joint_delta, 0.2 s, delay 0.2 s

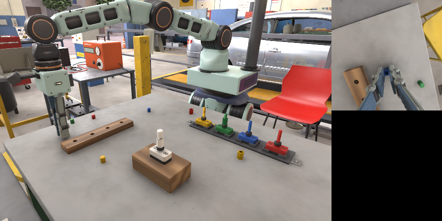R joints 4 71 -11 31 11 78 -8, 728 -87 905, 1 0 -100, -4 -100 0, 13. Torso joints 358. Base. Camera 917 512 1201, -67 -63 -39, -68 73 -1

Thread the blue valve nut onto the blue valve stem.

R495465505524493510464487
